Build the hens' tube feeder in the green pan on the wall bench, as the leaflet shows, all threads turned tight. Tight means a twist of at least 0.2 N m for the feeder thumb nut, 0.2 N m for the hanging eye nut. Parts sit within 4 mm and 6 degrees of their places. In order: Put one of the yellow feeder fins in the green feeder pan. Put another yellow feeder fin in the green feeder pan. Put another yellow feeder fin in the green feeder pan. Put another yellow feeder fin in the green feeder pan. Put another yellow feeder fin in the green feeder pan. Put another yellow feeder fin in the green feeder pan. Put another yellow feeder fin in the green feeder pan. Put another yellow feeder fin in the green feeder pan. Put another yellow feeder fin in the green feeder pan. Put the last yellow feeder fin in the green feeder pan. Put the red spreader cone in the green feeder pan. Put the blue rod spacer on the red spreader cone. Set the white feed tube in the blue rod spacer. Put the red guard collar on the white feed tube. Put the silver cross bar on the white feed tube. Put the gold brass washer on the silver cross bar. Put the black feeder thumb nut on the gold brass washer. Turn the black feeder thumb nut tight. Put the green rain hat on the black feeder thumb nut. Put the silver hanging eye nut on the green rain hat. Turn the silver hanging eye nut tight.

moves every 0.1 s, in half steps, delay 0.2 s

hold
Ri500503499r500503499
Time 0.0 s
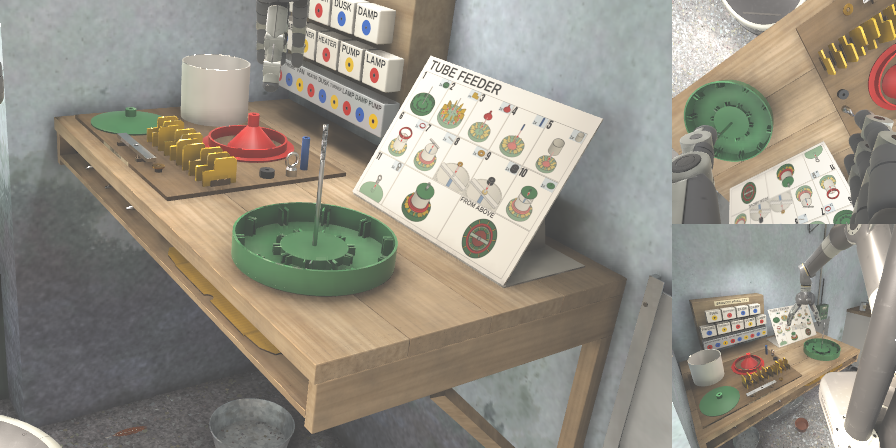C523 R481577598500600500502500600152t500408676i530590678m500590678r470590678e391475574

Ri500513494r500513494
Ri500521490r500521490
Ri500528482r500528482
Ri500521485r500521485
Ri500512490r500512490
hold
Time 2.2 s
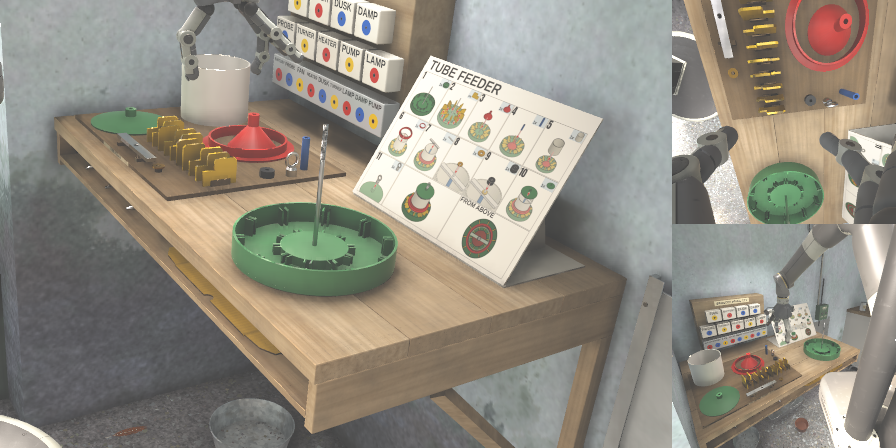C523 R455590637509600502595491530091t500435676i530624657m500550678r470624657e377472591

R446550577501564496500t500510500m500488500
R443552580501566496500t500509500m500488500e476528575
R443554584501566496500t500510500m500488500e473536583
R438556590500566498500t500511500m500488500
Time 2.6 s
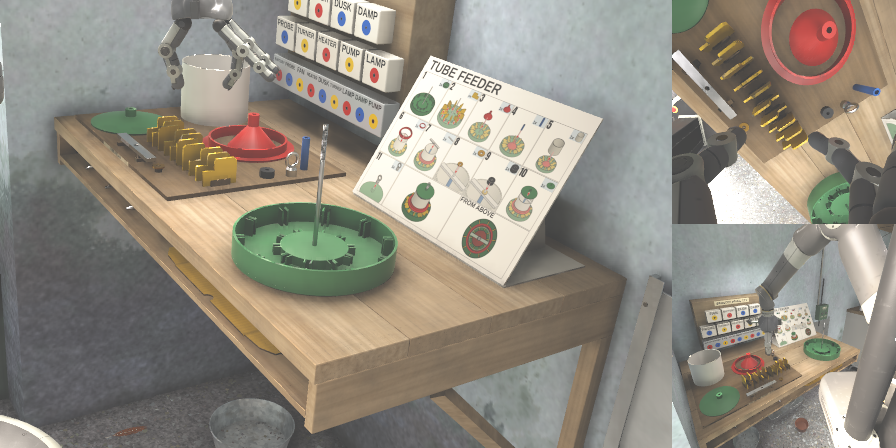C523 R443601654511599497597488481067t500446676i530624657m500536678r470624657e373477606

R438554588500566498500t500512500m500488500
R441554584500564498500t500512500m500488500
R448548573500556498500t500513500m500495500
R463536553500540498500t500513500m500494500
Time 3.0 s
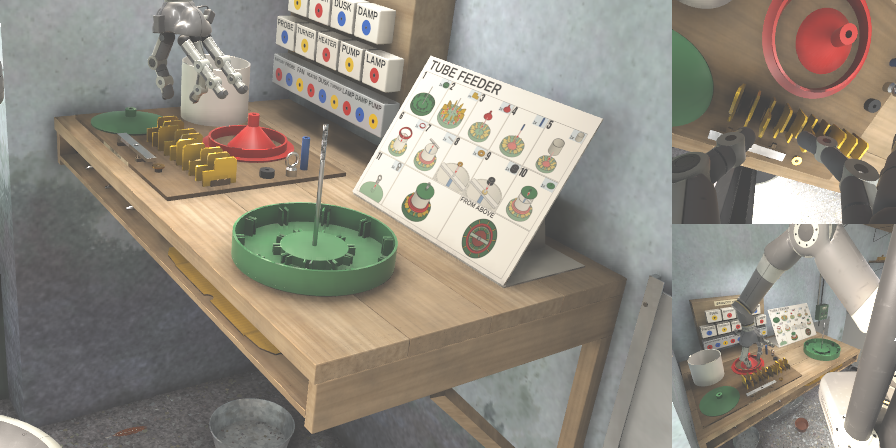C523 R430614673510599491575486435042t500457676i530624657m500522678r470624657e367488624

R479522531500524500500t500513500
R490510513t500513500
Rt500514500
Rt500505498m500493497
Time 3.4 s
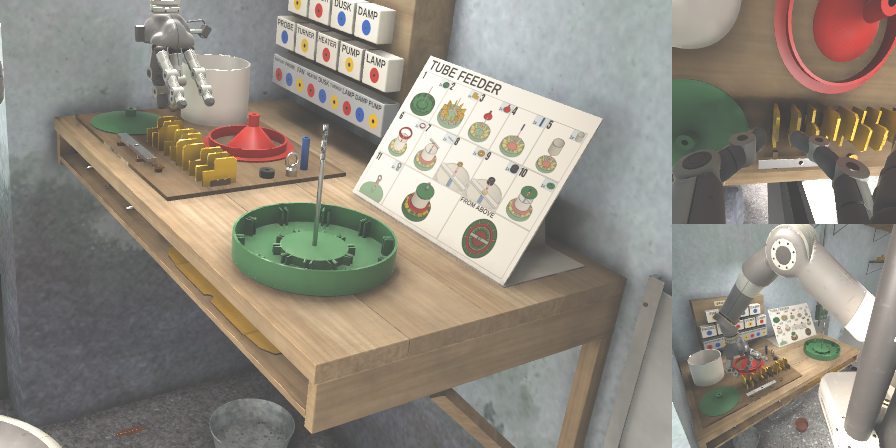C523 R422621684508599487554485417021t500471676i530624657m500516678r470624657e364495632

Rt500502499m500499500
Rt500504499m500496499
Rt500510497i500497502m500489496r500497502
Rt500516495i500493506m500481491r500493506
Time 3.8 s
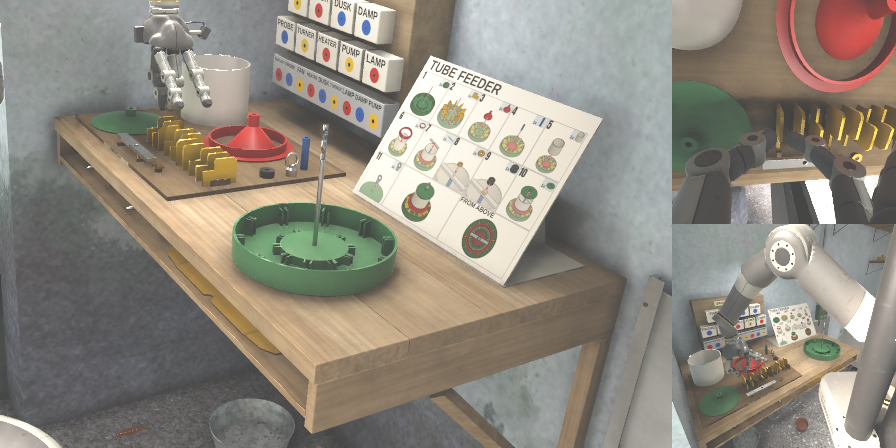C523 R422621684508599488555486418010t500479675i530624657m500512677r470624657e364495632

Rt500501501i500501499m500505502r500501499
R502512498
R502530498t500497502m500509503
R500536502
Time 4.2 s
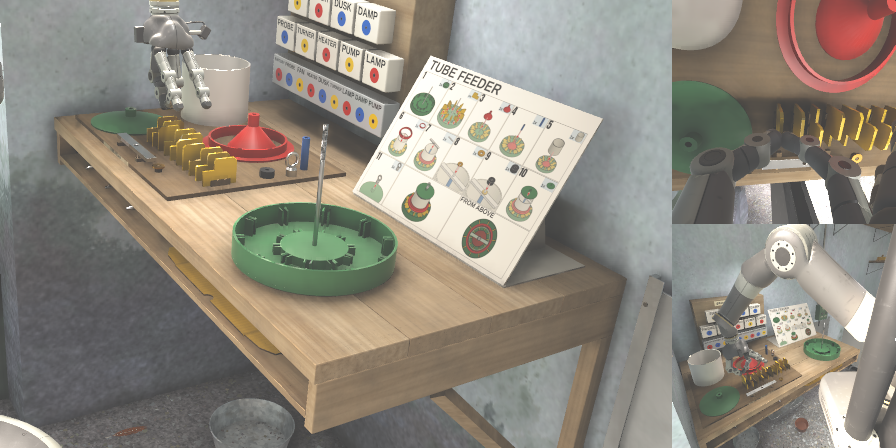C523 R422621684508599488555486418000t500486675i530621660m500508676r470621660e364495632

R497528506t500501500m500498500
R495516505t500505500m500495500
R498506502
Rt500505500m500495500
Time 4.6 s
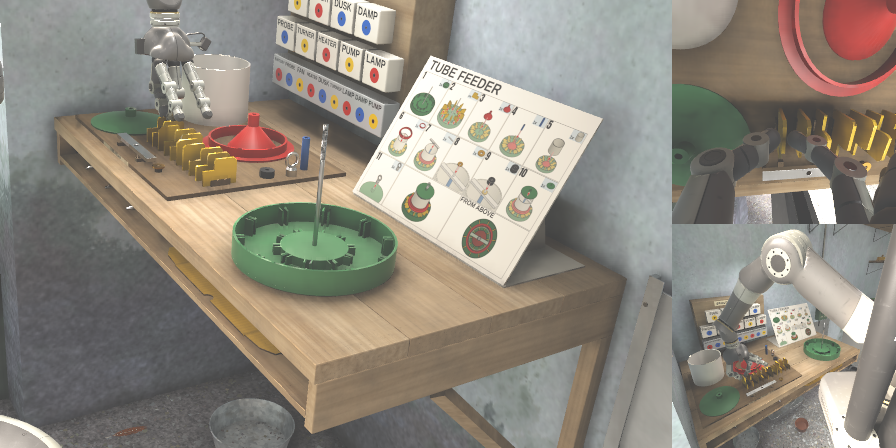C523 R422628684507599488555486418006t500484676i530624657m500513678r470624657e365499635

Rt500502499m500495498
Rt500506497i500495504m500488494r500495504
Rt500510495i500493506m500482491r500493506
Ri500493506r500493506
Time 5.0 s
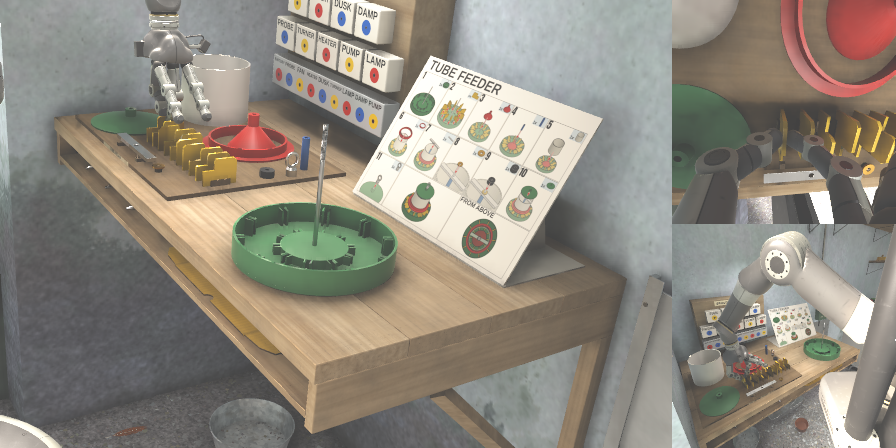C523 R422629684508599488555486418001t500486676i530624657m500511679r470624657e365499635

R500486500t500511495i500492506m500482492r500492506
R500464500i500492506r500492506
R503434490500502498500i500492506r500492506
R512408476500506500500i500492505r500492505
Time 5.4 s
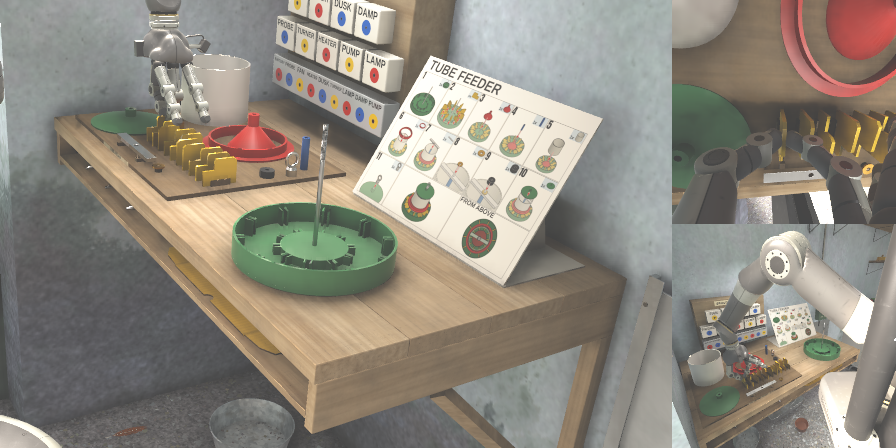C523 R422626685508599488555486418000t500487676i530616664m500510678r470616664e365497633

R526402449500510500500i500492505r500492505
R543416420500516500500i500493504r500493504
R554442399500520502500i500492504m500483492r500492504
R560468388500522502500
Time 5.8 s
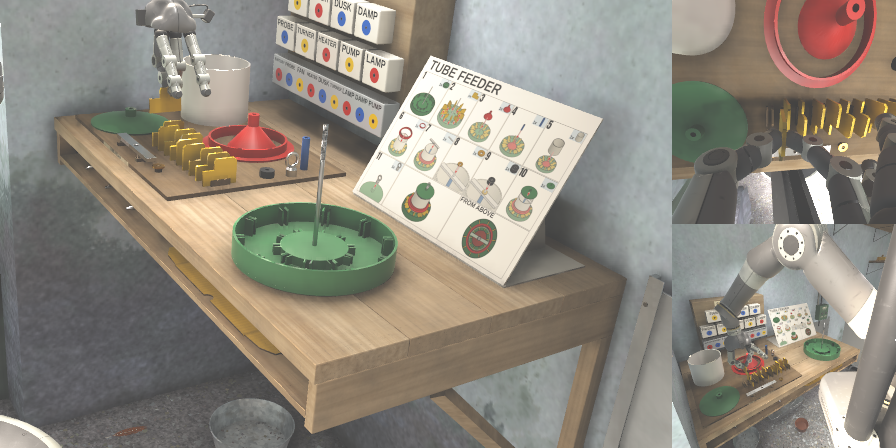C523 R426607677508599488550486415000t500487676i530606671m500510678r470606671e363485622

R562486384500524502500i500494503r500494503
R563494382500526502500i500494503r500494503
R561496380500526500500
R559494380500526500500
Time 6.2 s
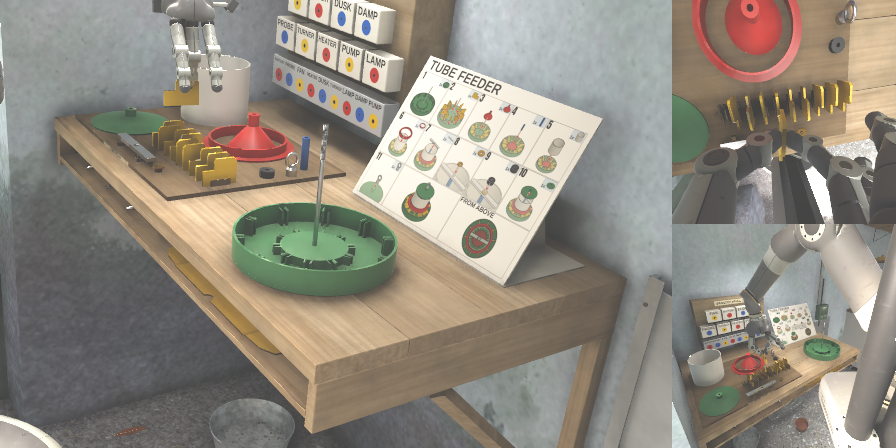C523 R439601652504599488534487407000t500487676i530599674m500510678r470599674e368479611

R555488381500528500500
R555484379500528500500
R553482379500528500500
R553478379500530500500
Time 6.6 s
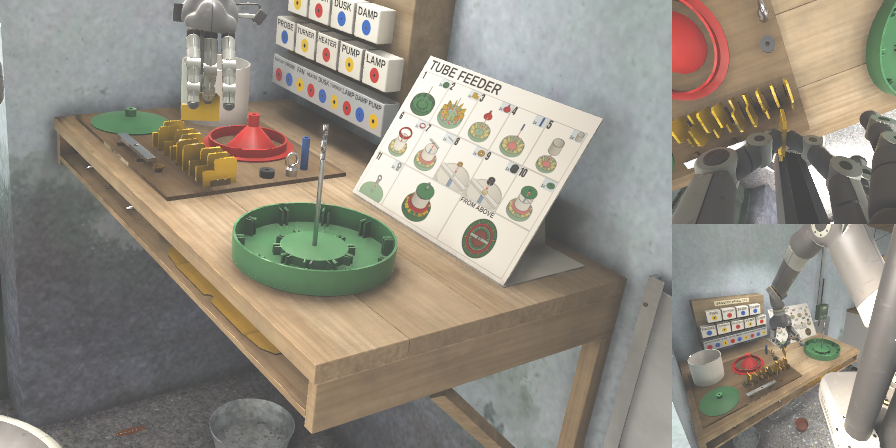C523 R452599625502599488514488402000t500487676i530595676m500510678r470595676e374476603

R551474380500532500500
R549472380500532500500
R547470380500532500500
R549468380500534500500
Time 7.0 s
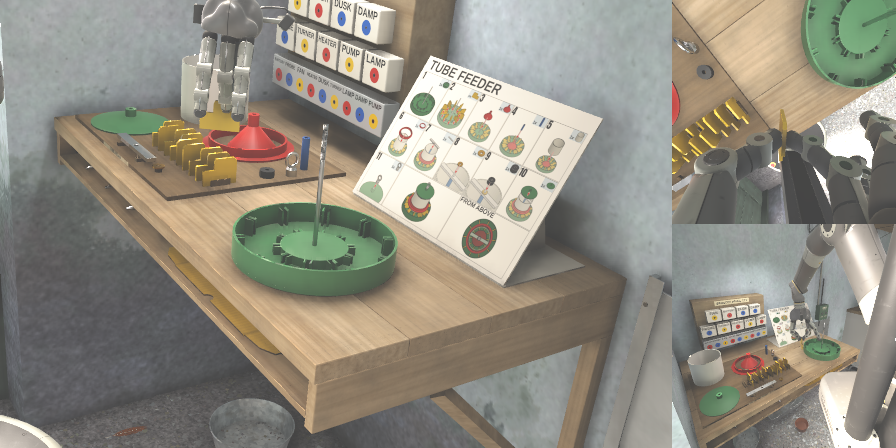C523 R464594598499599489490489401000t500487676i530595676m500510678r470595676e381475595

R551472380500536498500
R555476381500536498500e551524484
R563484382500538500500e567536486
R570496389500542500500
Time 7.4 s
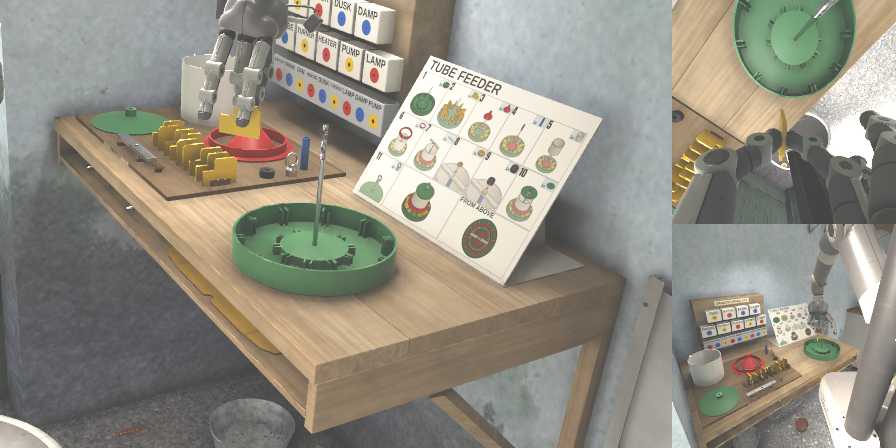C523 R475587570496600491464490407000t500487676i530595676m500510678r470595676e390478590

R580516399500544498500
R588534412501546496500
R593556433501546496500
R596576452501544496500
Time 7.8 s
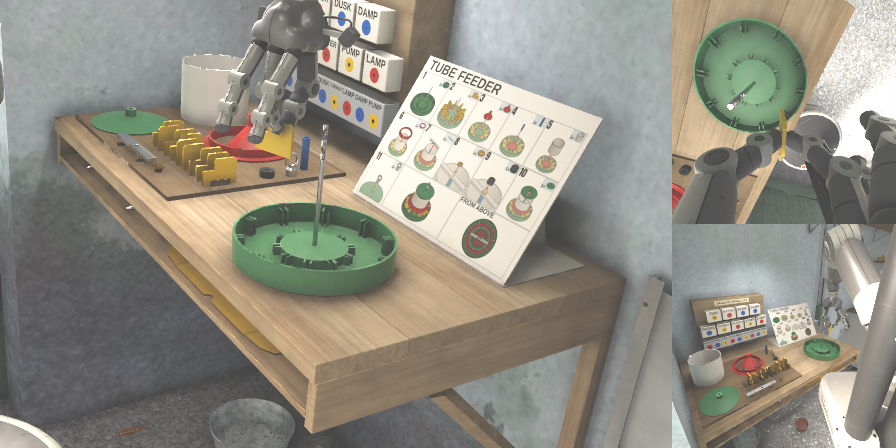C523 R492588547493600493436491424000t500487676i530595676m500510678r470595676e411492584

R584592468501538496500
R566602478501530496500
R543588486501518496500
R521566495501508496500
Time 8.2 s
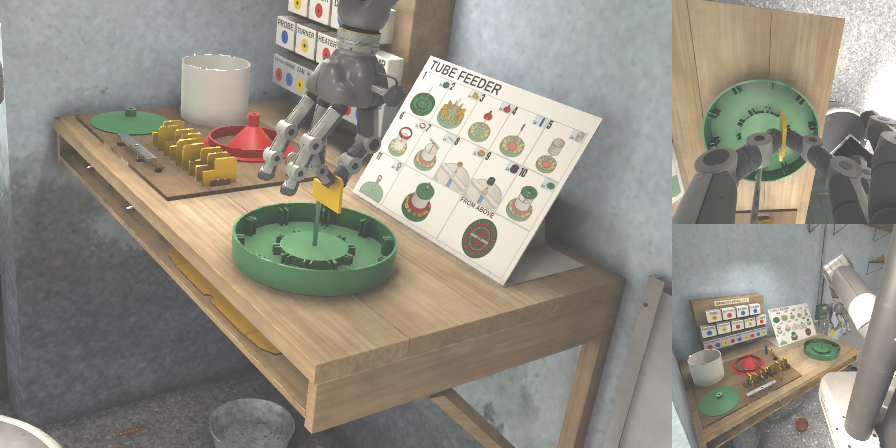C523 R511606536492600496415491448000t500487676i530595676m500510678r470595676e429516576

R508536503
R501512504
hold
hold
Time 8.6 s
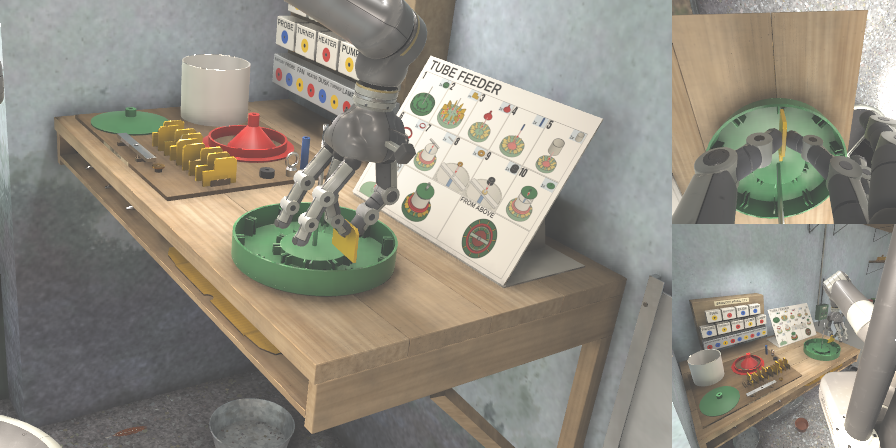C523 R515618535493600497412492454000t500487676i530595676m500510678r470595676e432522574

hold
hold
R500498502
hold
hold
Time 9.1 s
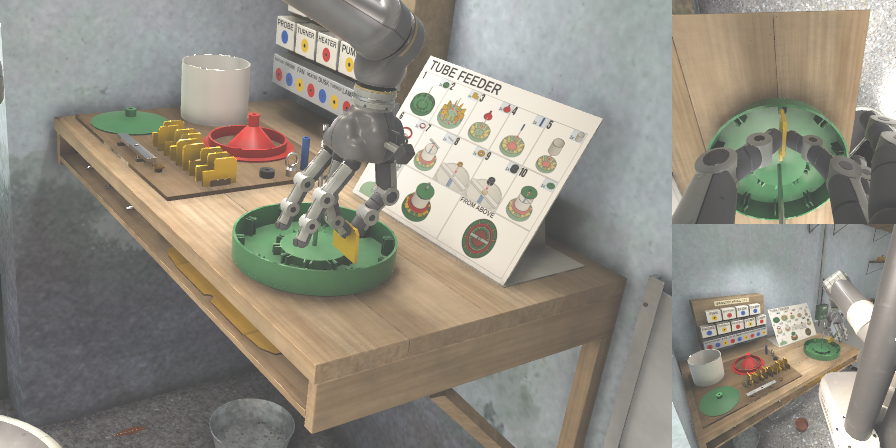C523 R515618535494600497412493454000t500487676i530595676m500510678r470595676e432522575

R498510500500500502500
R498520500499500504500
R500524498
R501520496
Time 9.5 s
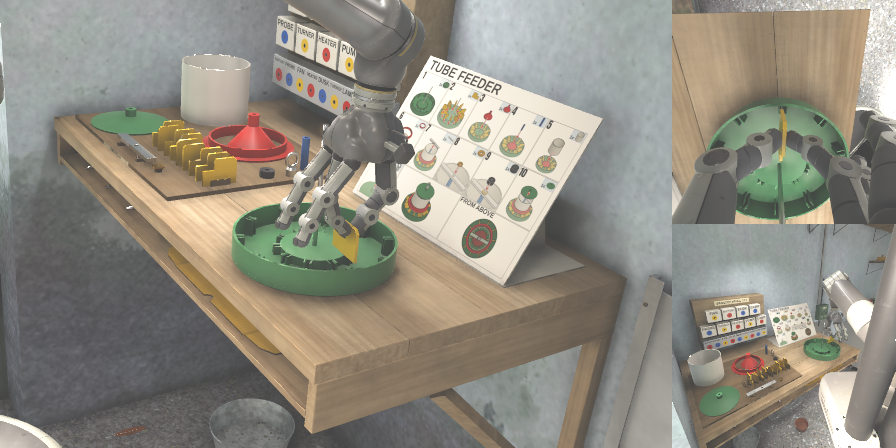C523 R515619535493600497412492454000t500487676i530595676m500510678r470595676e433523574

R501520496
R500522500
R500522500
R500518500
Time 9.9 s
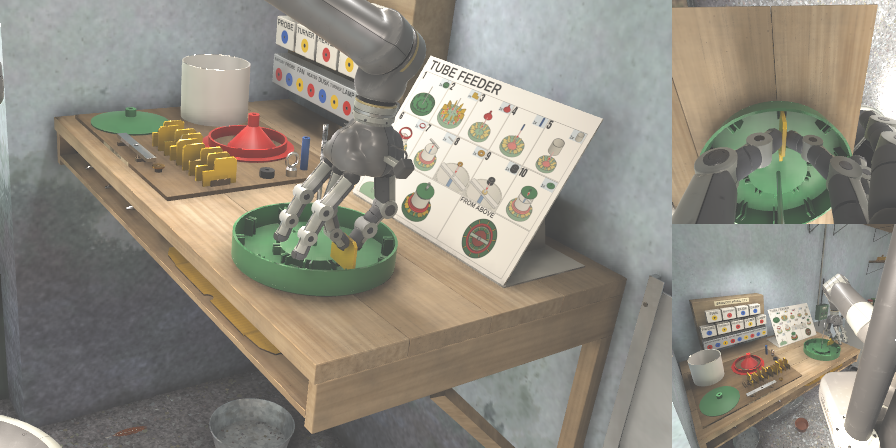C523 R515624535492600497412491454000t500487676i530595676m500510678r470595676e434526574

R500512500
R500508500
hold
R498502500
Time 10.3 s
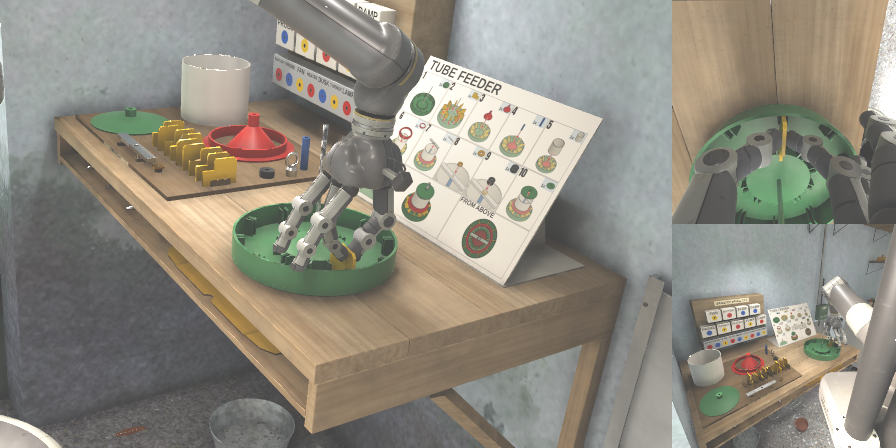C523 R515628535492600496412491454000t500487676i530595676m500510678r470595676e435528574

hold
hold
Rt500508496m500487494
R500498500t500503499m500495498
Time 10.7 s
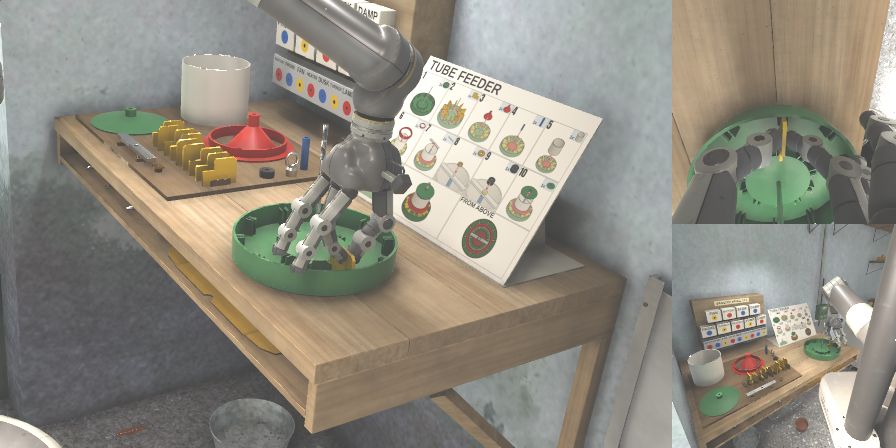C523 R515628535492600497412491454000t500487676i530595676m500510678r470595676e434528574

R500496500t500499500m500501500
R500492500t500498500m500502500
R500478500t500497500m500503500
R494462501t500500499m500499500
R469448503500498502500t500499500m500501500
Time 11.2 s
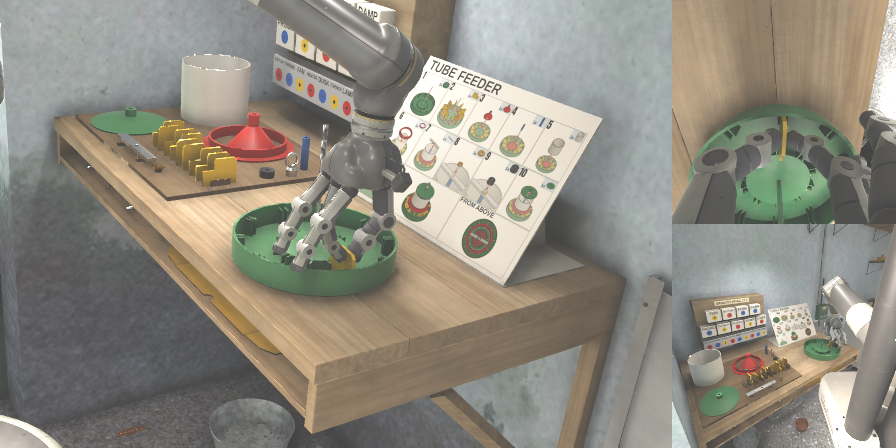C523 R515627535492600496412491454003t500485676i530595676m500512678r470595676e434526574

R441444505500496502500i500511494m500501500r500511494
R416456509500494500500i500517491m500502500r500517491
R399474511500494502500t500499500i500521487r500521487
R391484526499486504500i500516489r500516489
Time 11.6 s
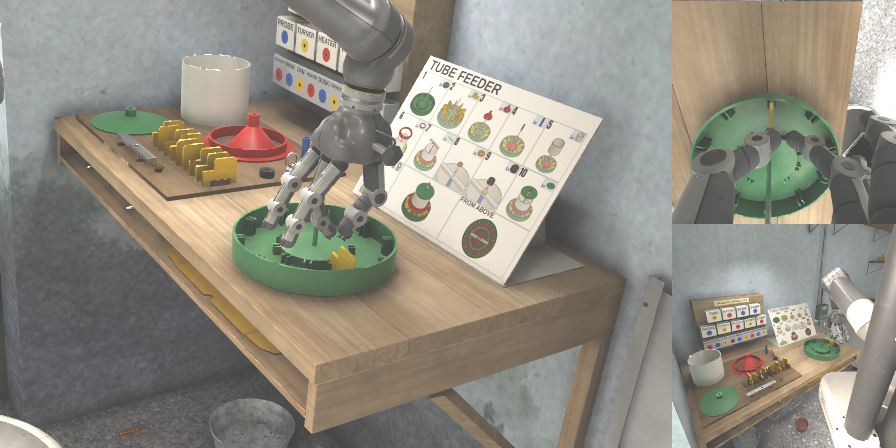C523 R506616536492600496413491452005t500485676i530599674m500513678r470599674e426511580

R389486548497476504500i500513490r500513490
R398488571498466502500i500509492r500509492
R411490592497456504500i500506495r500506495
R427492604497448504500
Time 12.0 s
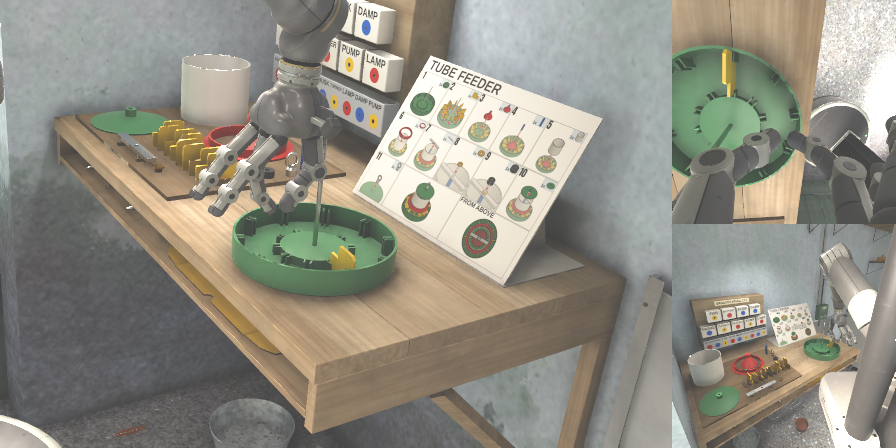C523 R482612544493600495421491440007t500484676i530620661m500514678r470620661e409493589

R438492612497444504500i500502499r500502498
R446492617497444504500
R453494620500444502500
R457496621500444502500
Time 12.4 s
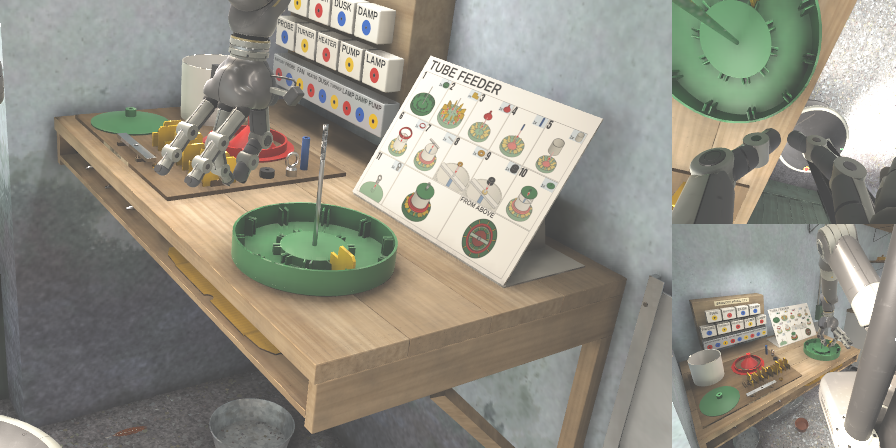C523 R466610567495599490451489414007t500484676i530625657m500514678r470624657e392482597

R457498619498448502500
R457500619498452502500
R457502621500456502500
R457506621500460500500
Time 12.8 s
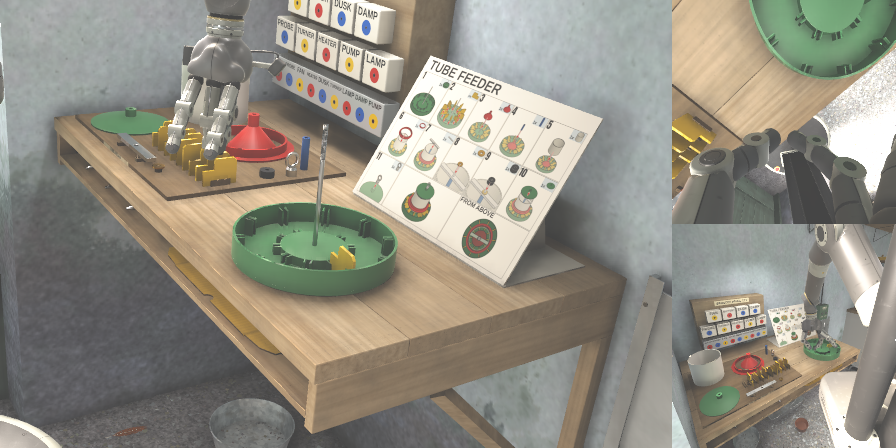C523 R457610594499599487490487401007t500484676i530624657m500514678r470624657e380478602

R459508619500462500500
R457510619500466500500
R458514617500472500500
R457516619502476500500
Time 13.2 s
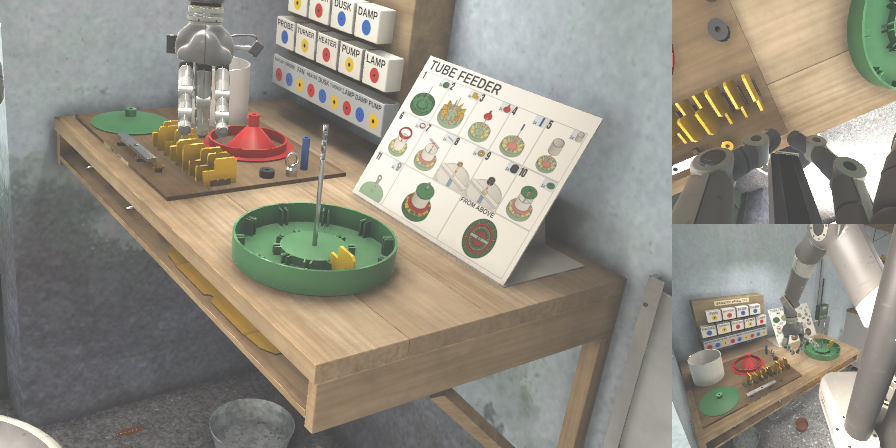C523 R447611621503599486521486403007t500484676i530624657m500514678r470624657e373479609

R457518619502478500500
R458520617500480500500
R458520615500480500500
R458520613502482500500
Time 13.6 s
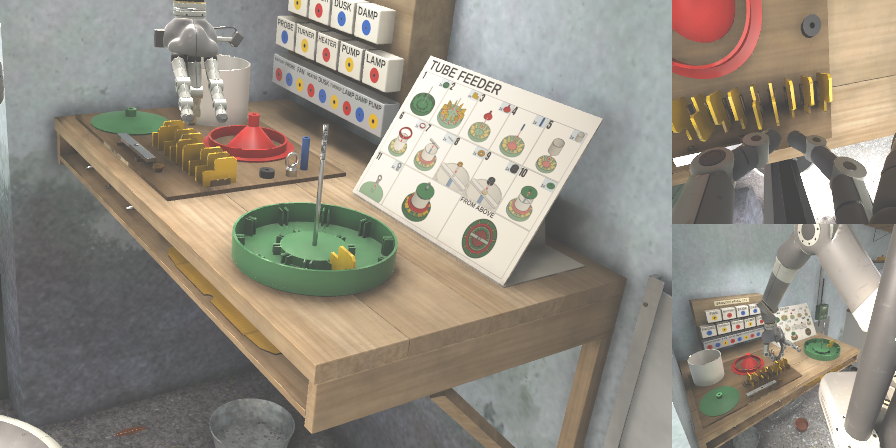C523 R438615647505599487539486409007t500484676i530624657m500514678r470624657e368484619

R461522607502484500500
R469520584502486498500
R479516557502490500500
R490506529502494500500
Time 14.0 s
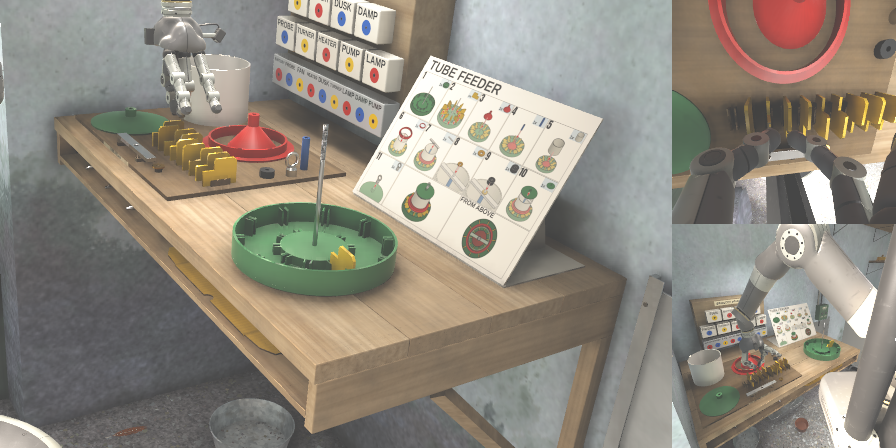C523 R429620672507599487551485415007t500484676i530624657m500514678r470624657e365492629

R497502508
hold
hold
hold
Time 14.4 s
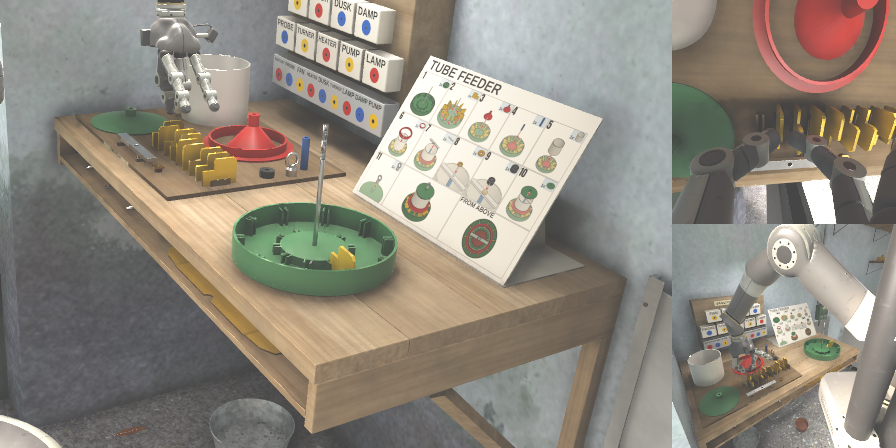C523 R426621678508599488554486417007t500484676i530624657m500514678r470624657e365493630

hold
hold
R500500498
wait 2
R500518498
R500534498
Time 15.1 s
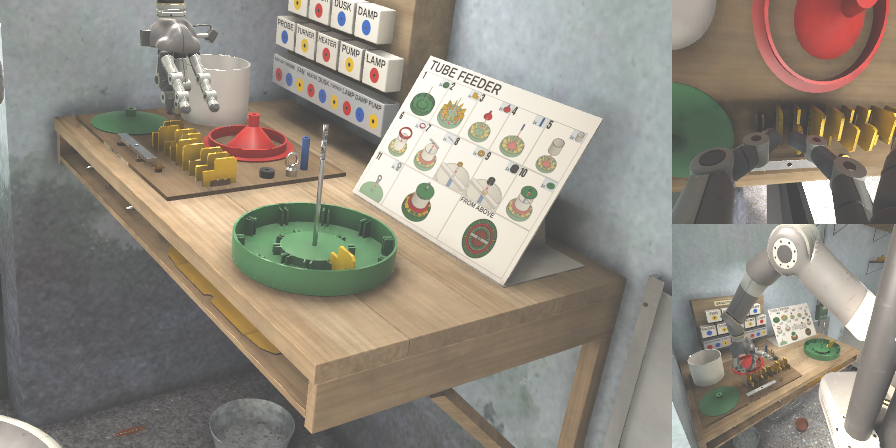C523 R426621677508599488554486417007t500484676i530624657m500514678r470624657e365493630

R498536502
R497524506t500503500m500495500
R497512504t500504500
R500504500m500495500
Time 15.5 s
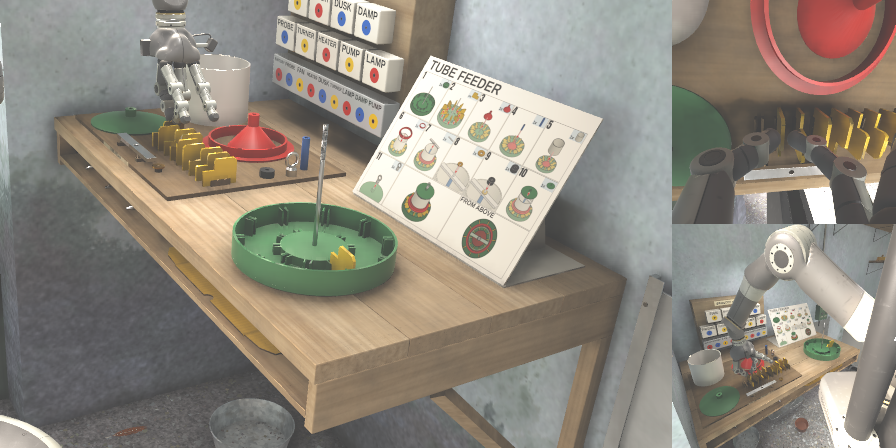C523 R426628678507599488554486417007t500484676i530624657m500514678r470624657e366497633

R500502498t500499500m500498499
Rt500503498i500499501m500492496r500499501
Rt500507497i500495504m500485493r500497503
Rt500511495i500491508m500483492r500494505
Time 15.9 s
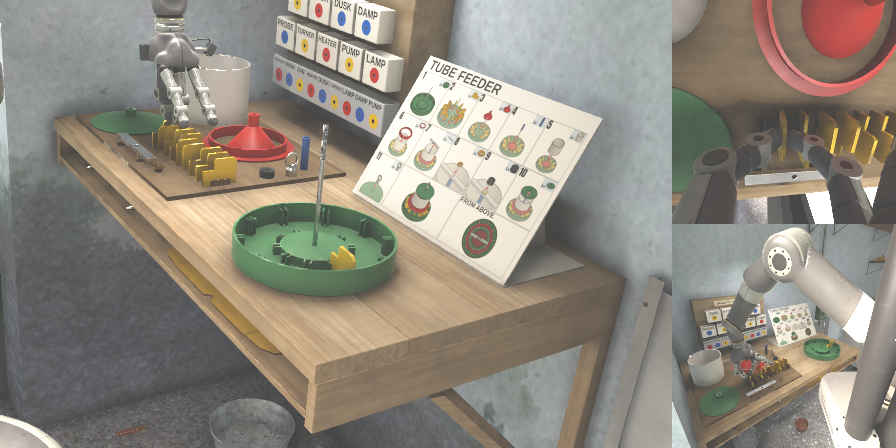C523 R426629678508599488554486417002t500486676i530624657m500511679r470624657e366497633

R500496500r500492506
R500478500i500492506r500492506
R502456498i500492506r500492506
R508426489500504500500i500492506r500492505
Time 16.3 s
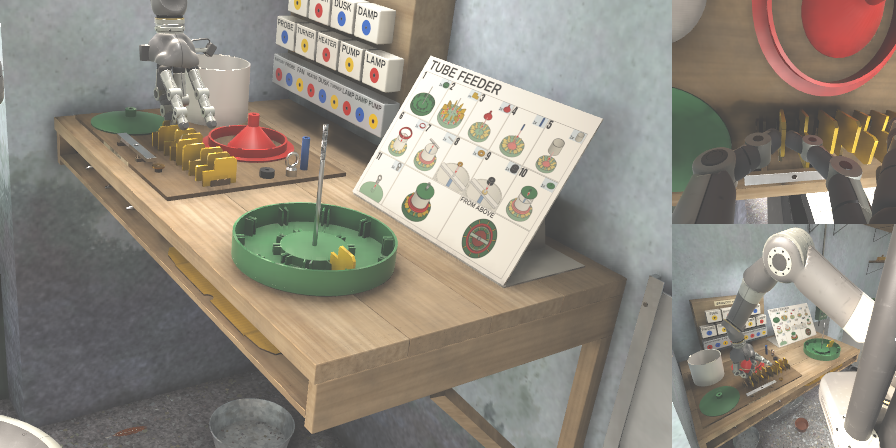C523 R426628678508599488554486417000t500486675i530616664m500509677r470618662e366496632

R520404475500508500500i500492505r500492505
R542406450500514500500i500496503r500492505
R564428423500522502500
R577460407500528502500i500498501r500494504
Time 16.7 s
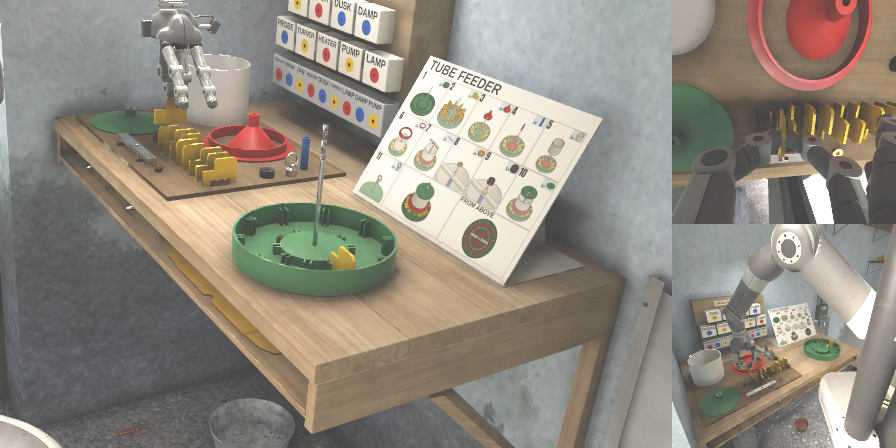C523 R429611674508599489551486415000t500486675i530607671m500509677r470609668e364487624

R585484398500530502500i500501499r500494504
R585500398500528500500i500501499r500493504
R586510400500526500500r500493504
R588512400500522500500r500494503e552516490
